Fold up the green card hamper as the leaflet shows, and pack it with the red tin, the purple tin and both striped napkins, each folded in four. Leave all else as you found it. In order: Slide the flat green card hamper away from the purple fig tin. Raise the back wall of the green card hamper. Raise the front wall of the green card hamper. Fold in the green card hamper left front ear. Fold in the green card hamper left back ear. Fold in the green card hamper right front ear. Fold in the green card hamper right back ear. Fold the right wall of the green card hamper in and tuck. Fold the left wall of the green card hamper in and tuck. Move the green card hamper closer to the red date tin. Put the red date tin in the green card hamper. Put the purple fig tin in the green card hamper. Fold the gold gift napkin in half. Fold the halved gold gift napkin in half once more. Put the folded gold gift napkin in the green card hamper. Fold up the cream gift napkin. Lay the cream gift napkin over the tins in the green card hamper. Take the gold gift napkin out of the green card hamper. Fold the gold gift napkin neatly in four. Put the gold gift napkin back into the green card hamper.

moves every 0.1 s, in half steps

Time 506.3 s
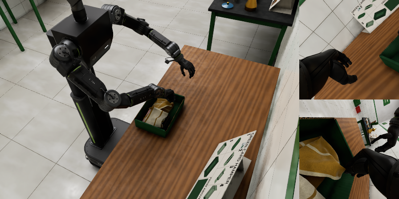C549 R513794506537591483541500591000t511535606i519542605m503539606r489538602l477539592e434725450 L543775543516598487422521559034t512484605i518437606m503438606r489437602l477435591e467727617

R492472507499502496500
R489454515498504494500
R486440520497504493500
R486430525496506491500
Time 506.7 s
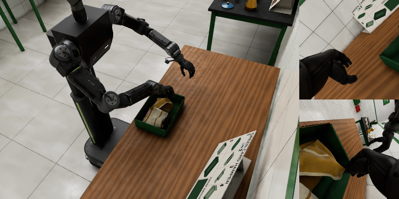C549 R511787509539590481542500591000t511535606i519542605m503539606r489538602l477539592e433725448 L543775543516598487422521559034t512484605i518437606m503438606r489437602l477435591e467727617

R486422525494506490500t502510497
R486418525493506488500t502511497i499493498
R487416522492504486500t502512496i498493497m500497498
R488416518494502485500t502513496i498492497m500496498
